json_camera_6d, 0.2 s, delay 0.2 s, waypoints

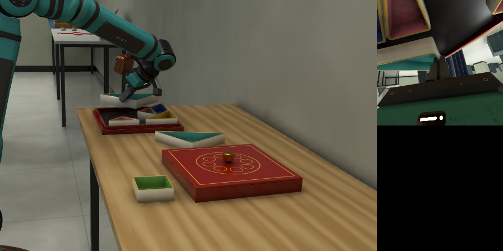R -229 -97 1733, -62 61 49, -47 22 -86, 4. Camera 458, 4 -96 -27
{"arm": {"position": [-0.229, -0.097, 1.733], "rotation": [0.633, 0.760, -0.151, -0.466, 0.218, -0.858], "gripper": 0.004}}

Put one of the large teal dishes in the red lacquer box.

{"arm": {"position": [-0.230, -0.091, 1.734], "rotation": [0.629, 0.762, -0.155, -0.467, 0.211, -0.859], "gripper": 0.000}}
